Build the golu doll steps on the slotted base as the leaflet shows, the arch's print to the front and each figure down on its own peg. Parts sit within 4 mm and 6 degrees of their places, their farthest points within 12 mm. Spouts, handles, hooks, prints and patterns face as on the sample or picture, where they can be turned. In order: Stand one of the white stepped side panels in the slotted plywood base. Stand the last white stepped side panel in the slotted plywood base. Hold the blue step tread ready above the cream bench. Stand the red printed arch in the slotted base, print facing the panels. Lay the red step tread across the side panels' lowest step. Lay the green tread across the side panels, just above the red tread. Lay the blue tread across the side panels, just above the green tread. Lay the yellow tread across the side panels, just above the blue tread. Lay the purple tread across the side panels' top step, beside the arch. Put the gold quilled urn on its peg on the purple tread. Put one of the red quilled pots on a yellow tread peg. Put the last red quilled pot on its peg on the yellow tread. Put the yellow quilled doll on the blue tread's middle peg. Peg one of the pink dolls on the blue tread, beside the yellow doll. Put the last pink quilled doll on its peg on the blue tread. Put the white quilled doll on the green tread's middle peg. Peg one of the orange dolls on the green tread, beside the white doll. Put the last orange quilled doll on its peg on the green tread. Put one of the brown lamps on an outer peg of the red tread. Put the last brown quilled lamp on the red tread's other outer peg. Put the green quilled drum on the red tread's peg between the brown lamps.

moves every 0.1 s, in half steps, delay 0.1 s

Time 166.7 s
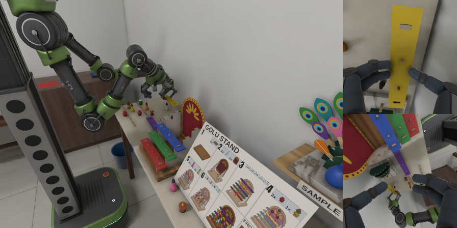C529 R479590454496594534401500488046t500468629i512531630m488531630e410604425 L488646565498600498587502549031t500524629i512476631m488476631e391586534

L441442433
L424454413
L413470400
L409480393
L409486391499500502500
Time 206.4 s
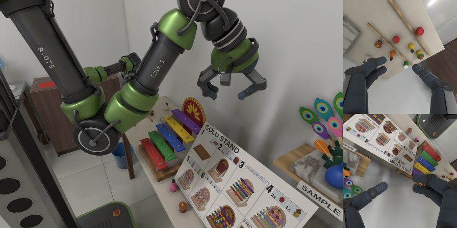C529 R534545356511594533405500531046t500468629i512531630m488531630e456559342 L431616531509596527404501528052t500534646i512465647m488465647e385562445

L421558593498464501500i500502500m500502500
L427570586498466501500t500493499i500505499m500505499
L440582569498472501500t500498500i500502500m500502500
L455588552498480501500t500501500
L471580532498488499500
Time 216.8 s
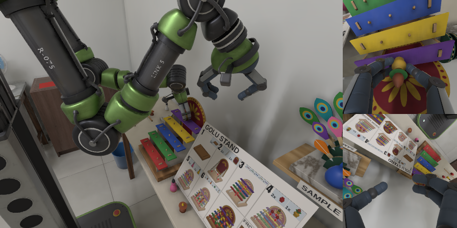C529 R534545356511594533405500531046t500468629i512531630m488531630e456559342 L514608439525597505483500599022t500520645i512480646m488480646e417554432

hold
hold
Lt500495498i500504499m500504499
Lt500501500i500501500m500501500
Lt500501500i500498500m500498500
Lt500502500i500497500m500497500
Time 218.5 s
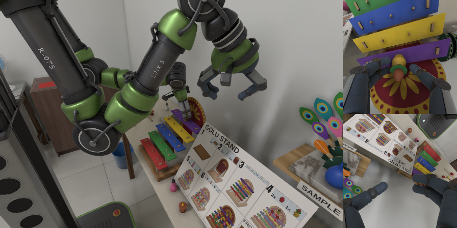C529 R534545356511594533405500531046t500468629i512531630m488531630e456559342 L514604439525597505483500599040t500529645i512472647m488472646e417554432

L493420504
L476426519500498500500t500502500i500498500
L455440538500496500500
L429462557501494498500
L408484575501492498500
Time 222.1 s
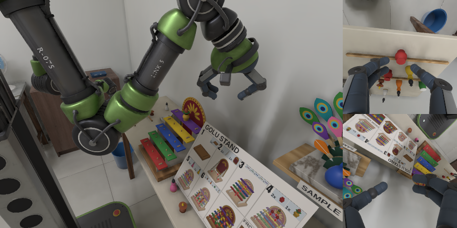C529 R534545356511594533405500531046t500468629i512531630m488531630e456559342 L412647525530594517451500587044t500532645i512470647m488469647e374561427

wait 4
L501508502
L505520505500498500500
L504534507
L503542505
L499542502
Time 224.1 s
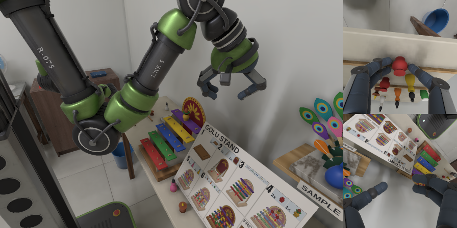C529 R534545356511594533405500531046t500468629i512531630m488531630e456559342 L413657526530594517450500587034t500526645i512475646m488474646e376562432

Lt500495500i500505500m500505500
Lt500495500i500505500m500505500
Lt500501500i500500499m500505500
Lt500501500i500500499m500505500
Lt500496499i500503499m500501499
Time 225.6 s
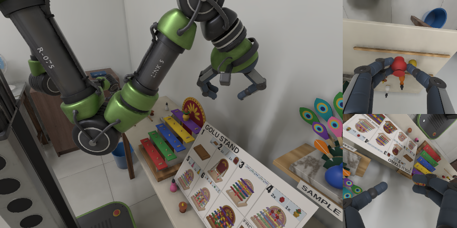C529 R534545356511594533405500531046t500468629i512531630m488531630e456559342 L417640522529594517451499587023t500521645i512479646m488481646e372561425

L585414415499508498500t500489497i500509498
L590422410500508500500
L593428407500508500500i500509497
L596432406498510499500
L598436404499510498500
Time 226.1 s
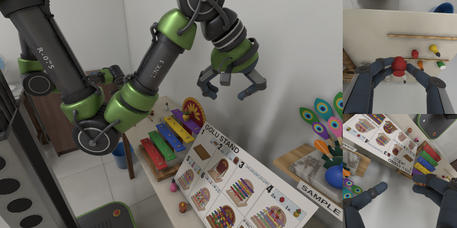C529 R534545356511594533405500531046t500468629i512531630m488531630e456559342 L435623505530594516456499590023t500520645i512479647m488481646e363560422

L600440405499510498500
L601444403499508498500
L601446401498508499500
L601450401498510499500
L604452399498510499500
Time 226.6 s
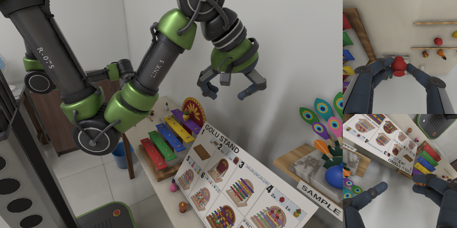C529 R534545356511594533405500531046t500468629i512531630m488531630e456559342 L455611485531594514461500592023t500520645i512480646m488481646e362561431

L606456400498510499500
L606460398498510499500
L607466396498510499500
L607470396500510500500
L605480396500510500500
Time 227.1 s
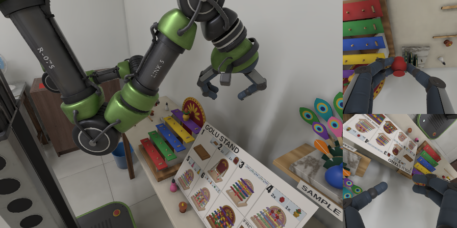C529 R534545356511594533405500531046t500468629i512531630m488531630e456559342 L477603465532594511468500595023t500520645i512480646m488481646e377562437

L605490396498510499500
L597510402498510499500
L584532417
L560548437499506498500
L535554462
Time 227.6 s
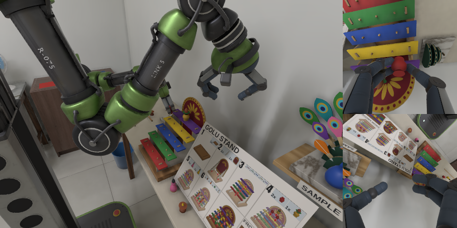C529 R534545356511594533405500531046t500468629i512531630m488531630e456559342 L497604445532594509473499596023t500520645i512480646m488481646e397560435

L515546481
hold
hold
L498502501500500500500
hold
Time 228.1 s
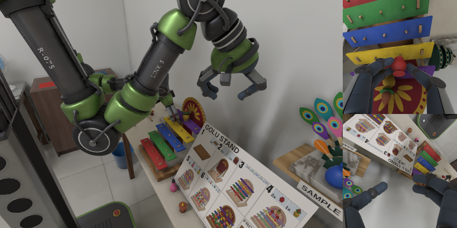C529 R534545356511594533405500531046t500468629i512531630m488531630e456559342 L500611441533594508475500597023t500520645i512480646m488481646e401559434

hold
L498506501
L497516503
L497522505
L497524505
L497522503
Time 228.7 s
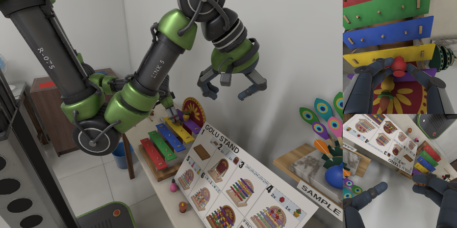C529 R534545356511594533405500531046t500468629i512531630m488531630e456559342 L501614442533594509475500597023t500520645i512480646m488481646e401559434

L498518501
L498512499
hold
hold
hold
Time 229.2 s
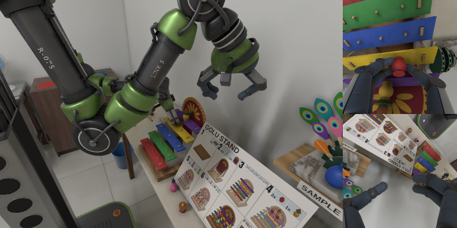C529 R534545356511594533405500531046t500468629i512531630m488531630e456559342 L501617442533594509475500597023t500520645i512480646m488481646e401559434

Lt500495498i500505498m500504499
Lt500501500i500501500m500501500
Lt500501500i500499500m500498500
Lt500502500i500497500m500497500
Lt500503500i500496500m500496500
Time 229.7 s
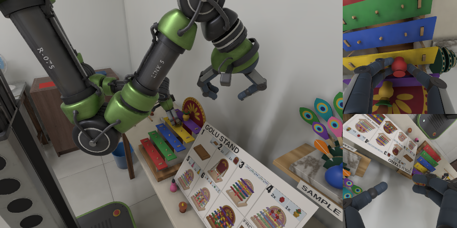C529 R534545356511594533405500531046t500468629i512531630m488531630e456559342 L501617442533594509475500597026t500522645i512478646m488480646e401559434

Lt500507500i500493500m500493500
Li500495500
hold
Lt500501500
hold
L498490501
L498474501
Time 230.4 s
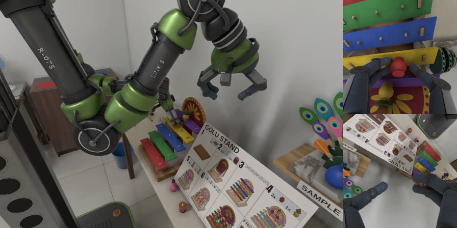C529 R534545356511594533405500531046t500468629i512531630m488531630e456559342 L501617442533594509475500597040t500529645i512472646m488472646e401559434

L495452505t500502500i500498500m500497500
L492432508
L479428525t500502500i500498500
L462436550
L441456580
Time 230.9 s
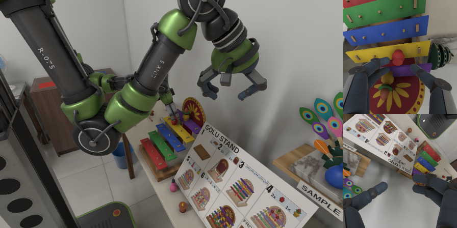C529 R534545356511594533405500531046t500468629i512531630m488531630e456559342 L500608443533594509475500597043t500531645i512470647m488470646e400560434

L426478600
L416496612
L411512617
L411522617
L411532615
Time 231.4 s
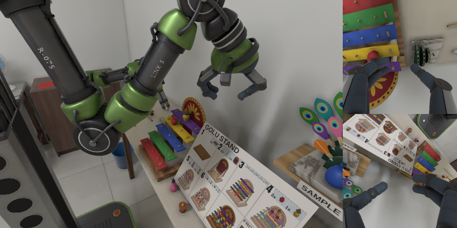C529 R534545356511594533405500531046t500468629i512531630m488531630e456559342 L486603462533594508475501597044t500531645i512470647m488470646e386562438

L413536615
L414540614
L414544614502500501500
L414548612
L417554610
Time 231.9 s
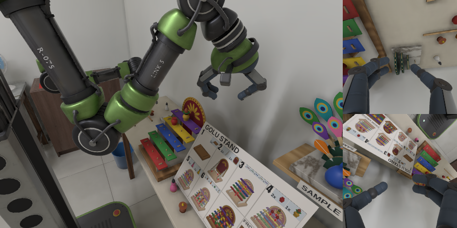C529 R534545356511594533405500531046t500468629i512531630m488531630e456559342 L469611486533594508475501597044t500531645i512470647m488470646e373562436

L417556608
L419560609
L420566607
L423572603
L424578600
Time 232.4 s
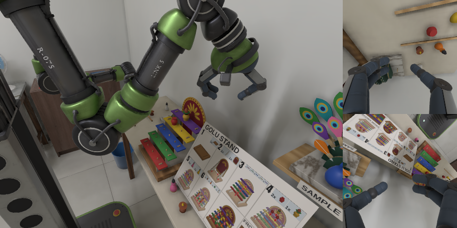C529 R534545356511594533405500531046t500468629i512531630m488531630e456559342 L453622508533594508475501597044t500531645i512470647m488470646e372562432

L430586591
L439594581
L455592560
L471578538
L485554519
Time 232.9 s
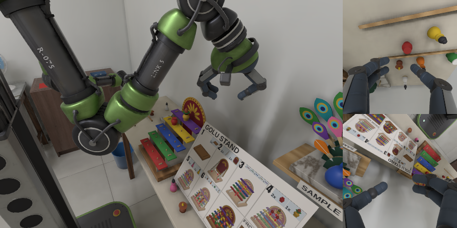C529 R534545356511594533405500531046t500468629i512531630m488531630e456559342 L439640526533594508475501597044t500531645i512470647m488470646e378562437

L492530506
hold
hold
hold
hold
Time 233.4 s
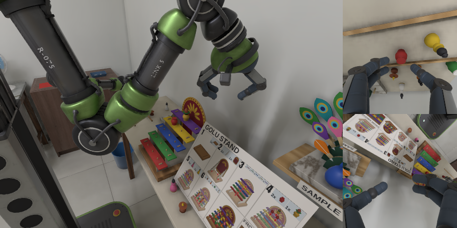C529 R534545356511594533405500531046t500468629i512531630m488531630e456559342 L438647528533594509475500597044t500531645i512470647m488470646e380562440

L501508502
L504518507
L504534507
L503544505
L499544502
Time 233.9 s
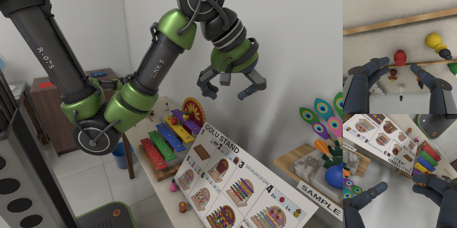C529 R534545356511594533405500531046t500468629i512531630m488531630e456559342 L438651529533594509475500597044t500531645i512470647m488470646e381562441

L500534500
L499520498
hold
L498502499
L498500499
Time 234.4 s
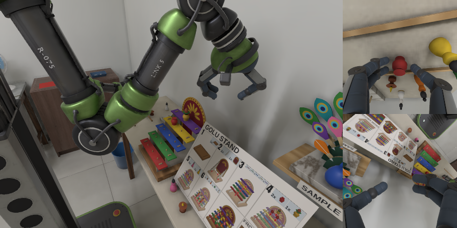C529 R534545356511594533405500531046t500468629i512531630m488531630e456559342 L439656529533594509475500597044t500531645i512470647m488470646e383562445

hold
Lt500496500i500504500m500504500
Lt500495500i500505500m500505500
Lt500495500i500505500m500505500
Lt500495500i500505500m500505500
Lt500495500i500505500m500505500
Lt500495500i500505500m500505500
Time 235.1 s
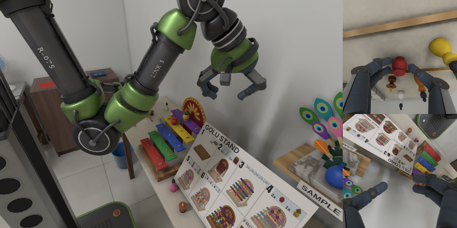C529 R534545356511594533405500531046t500468629i512531630m488531630e456559342 L438657530533594509475500597033t500526645i512475646m488475646e383562445

Lt500495500i500505500m500505500
Lt500501500i500499500m500505500
Lt500501500m500505500
Lt500496499i500503499m500501500
Lt500491498i500507499m500502499
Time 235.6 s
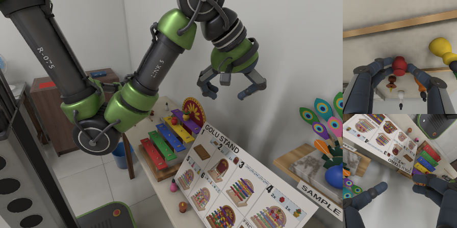C529 R534545356511594533405500531046t500468629i512531630m488531630e456559342 L438657530533594509475500597027t500524646i512477647m488481647e383562445

Li500506499
L498496499t500492497i500507498m500504498
L498484499m500505498
L498466499i500508498
L502440494
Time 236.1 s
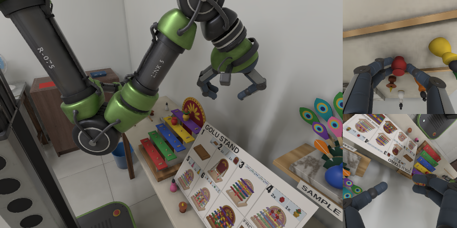C529 R534545356511594533405500531046t500468629i512531630m488531630e456559342 L438656530533594509475500597024t500521645i512478647m488481646e383562444

L507420488
L522406464
L536400443
L550404422t500491497i500509497m500506498
L559412410t500490497i500510497
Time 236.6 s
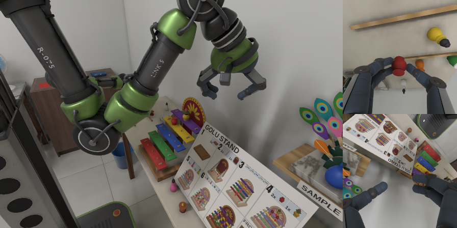C529 R534545356511594533405500531046t500468629i512531630m488531630e456559342 L441641525533594509475500597024t500521645i512478647m488481646e378562437

L566420402m500507498
L569426398
L569432396
L570436394
L570442393
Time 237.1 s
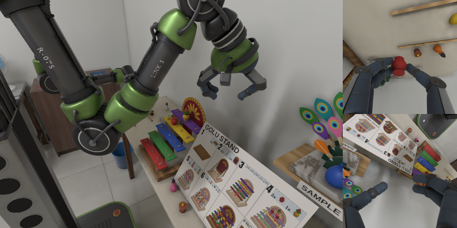C529 R534545356511594533405500531046t500468629i512531630m488531630e456559342 L455624506533594509475499597023t500520645i512478647m488482646e372562433

L573444391
L575448390
L576450388
L576452388
L576454388
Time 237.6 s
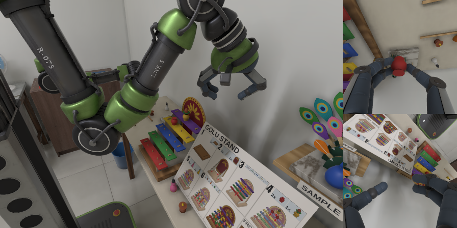C529 R534545356511594533405500531046t500468629i512531630m488531630e456559342 L469613484533594509475499597023t500520645i512478647m488482646e373562436

L576458386
L576460386
L577464384
L577468384
L577474384
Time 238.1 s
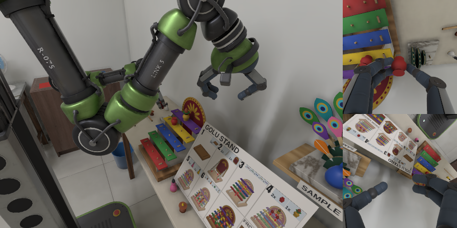C529 R534545356511594533405500531046t500468629i512531630m488531630e456559342 L485605461533594509475499597023t500520645i512478647m488482646e385562437

L577480382t500494499i500508498m500504499
L577490382
L576504386t500493498
L566524402t500491498
L550544420t500491497m500505498
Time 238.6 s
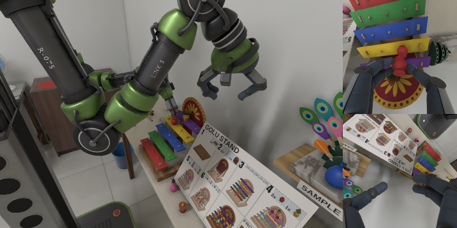C529 R534545356511594533405500531046t500468629i512531630m488531630e456559342 L502602437533594509475499597023t500521645i512479647m488482646e403559432

L530552448t500490497i500509497m500506498
L516550471i500510497
L505534489
hold
hold
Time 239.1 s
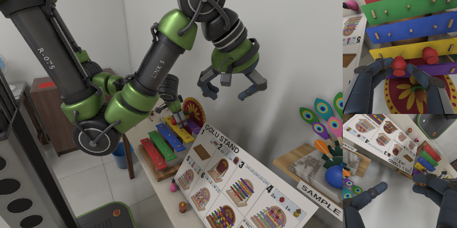C529 R534545356511594533405500531046t500468629i512531630m488531630e456559342 L509611426533594509475499597023t500521645i512479647m488482646e412555428

hold
hold
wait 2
L495498503
hold
hold
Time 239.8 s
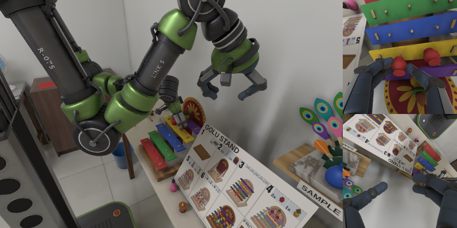C529 R534545356511594533405500531046t500468629i512531630m488531630e456559342 L509612426533594509475500597023t500521645i512479647m488482646e412555428

hold
hold
L498508501
L499516504
L499520504
L499520504
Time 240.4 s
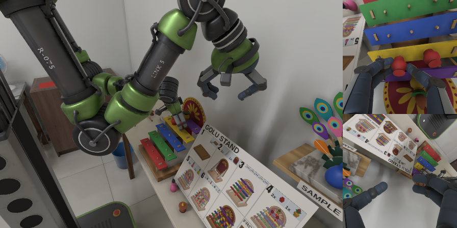C529 R534545356511594533405500531046t500468629i512531630m488531630e456559342 L509613426533594509475500597023t500521645i512479647m488482646e412556428

L498520501
L498518501
hold
hold
hold
